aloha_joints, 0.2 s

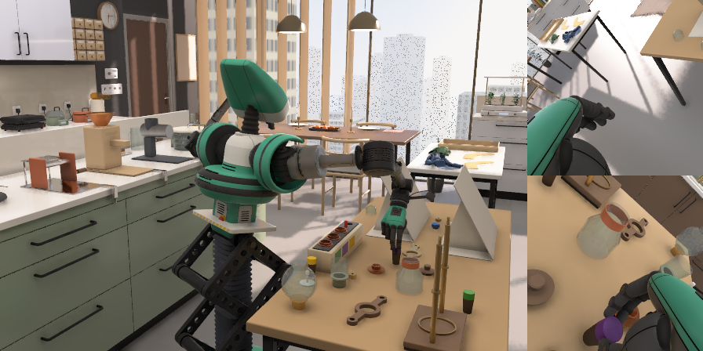R joints 118 60 -133 97 -81 101 1, 394 -399 853, -1 0 -100, -87 -50 1, 23, tips 15 28 124, 24 65 125, 7 67 125, -10 40 58, -21 40 53. L joints 39 77 17 106 81 -104 12, 416 456 1175, 0 0 -100, -100 0 0, 96, tips 15 12 123, 21 -106 124, 4 -106 125, -13 -107 122, -28 -104 102. Torso joints 234. Base. Camera -929 -1515 1470, 55 81 -21, 82 -57 0
[0.682, 1.351, 0.301, 1.844, 1.408, -1.818, 0.208, 1.00, 0.015, 0.012, 0.123, 0.021, -0.106, 0.124, 0.004, -0.106, 0.125, -0.013, -0.107, 0.122, -0.028, -0.104, 0.102, 2.059, 1.043, -2.327, 1.689, -1.412, 1.765, 0.024, 0.23, 0.015, 0.028, 0.124, 0.024, 0.065, 0.125, 0.007, 0.067, 0.125, -0.010, 0.040, 0.058, -0.021, 0.040, 0.053, 0.234, 0.000, 0.000, 0.000]

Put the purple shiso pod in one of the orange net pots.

[0.681, 1.350, 0.304, 1.844, 1.407, -1.820, 0.208, 1.00, 0.015, 0.012, 0.123, 0.021, -0.106, 0.124, 0.004, -0.106, 0.125, -0.013, -0.107, 0.122, -0.028, -0.104, 0.102, 2.140, 1.082, -2.297, 1.747, -1.389, 1.863, 0.045, 0.08, 0.016, 0.044, 0.119, 0.023, 0.057, 0.123, 0.006, 0.059, 0.122, -0.010, 0.041, 0.057, -0.021, 0.041, 0.052, 0.234, 0.000, 0.000, 0.000]
